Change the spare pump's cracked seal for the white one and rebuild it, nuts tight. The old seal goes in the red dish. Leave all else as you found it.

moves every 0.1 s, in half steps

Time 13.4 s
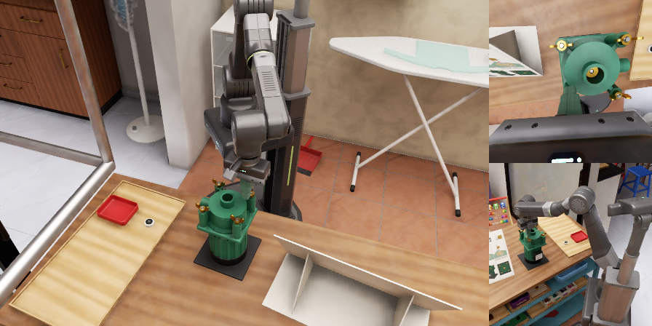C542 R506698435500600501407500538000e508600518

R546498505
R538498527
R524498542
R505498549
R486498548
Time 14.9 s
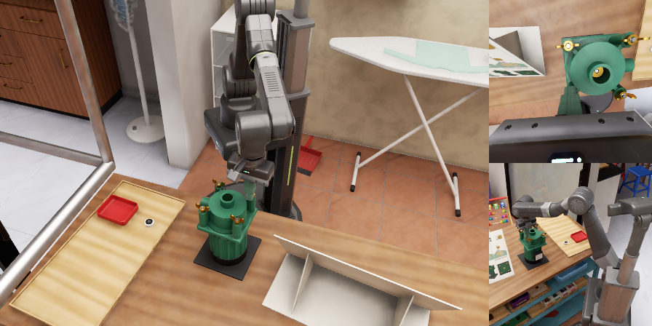C542 R509698434500600500407500538000e509600518

R539498528
R523498543
R502498549
R485498546
R467498532
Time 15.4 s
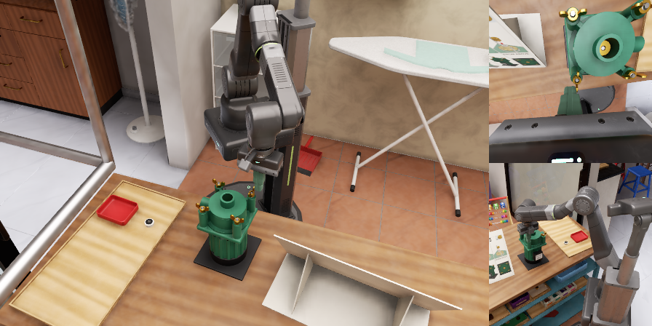C542 R513698444500600499407501538000e510596526

R455498517
R452498496
R458500477
R474500462
R491496459
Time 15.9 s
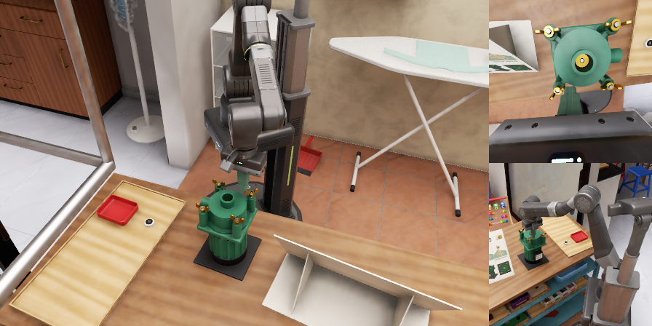C542 R503698441501600500407501538000e506597523

R499486476
R502476499498500501534
R521480514
R540492520
R531498512
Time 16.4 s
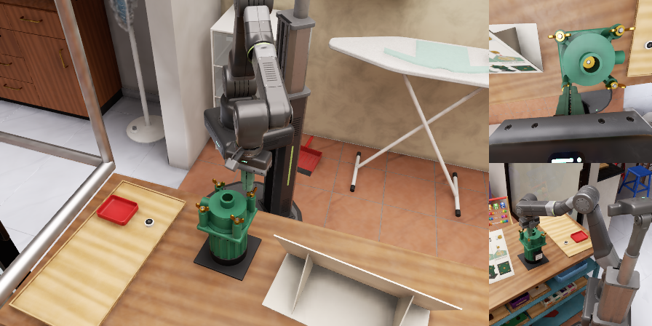C542 R507694440500600499407500538013e508597524

hold
hold
hold
hold
hold
R500514503500502500500
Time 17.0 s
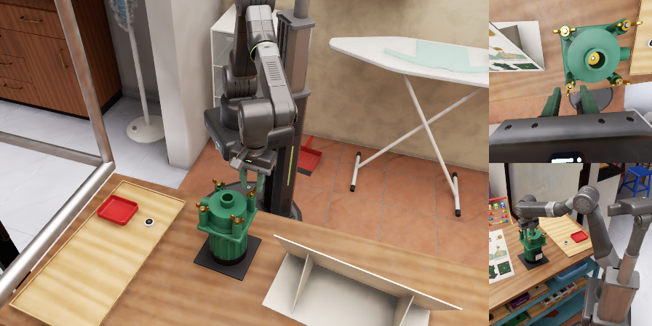C542 R509695440500600499407500538034e508597524

R500528503500504500500
R500528503500504500500
R498520501
R498510501500502500500
hold
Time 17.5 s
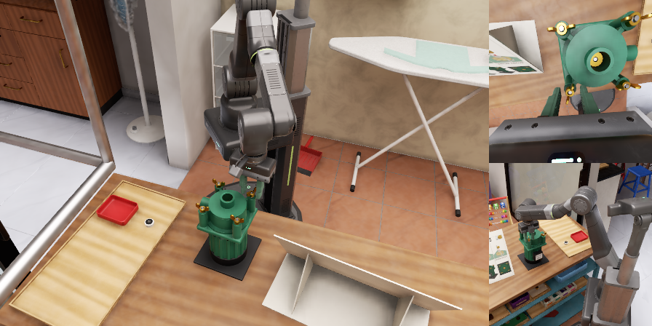C542 R509700440500600500409500541034e509598522

R500500503
R500500503500500500466
hold
hold
hold
hold
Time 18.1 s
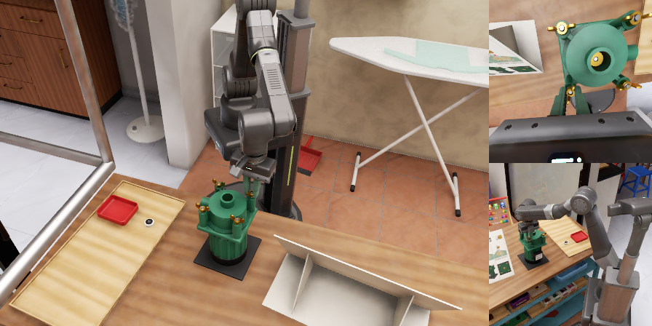C542 R509701440500600500409500541014e509598522

hold
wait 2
R498494501
R498490501
hold
R500496503
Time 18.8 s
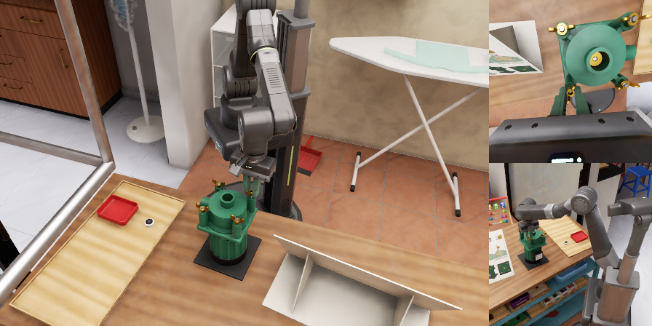C542 R509699440500600500409500541014e509598522

hold
hold
R498486501
R502474503
R529462508
R557460512
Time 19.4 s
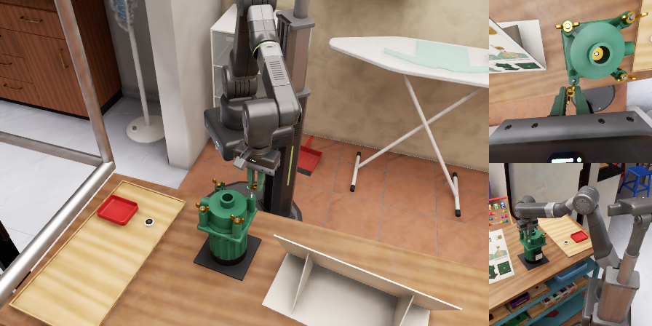C542 R513693441500600500409500541014e509596525

R582482519500498500500
R596510521
R592538519
R578562517
R555582513
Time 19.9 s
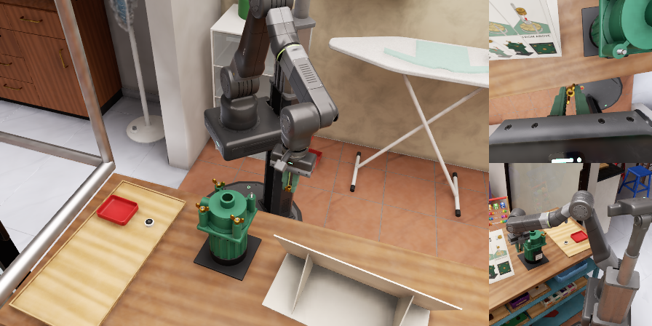C542 R537702445499600500408499540014e519598525

R537594509
R522602506499498498500
R511604504
R501604502
R498604501
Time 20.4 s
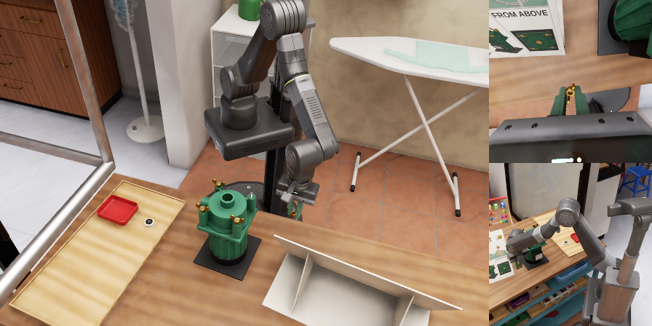C542 R541731446500600500408500539014e527607514

R497604502500498500500
R498600501
R498582501
R498562501
R497542502
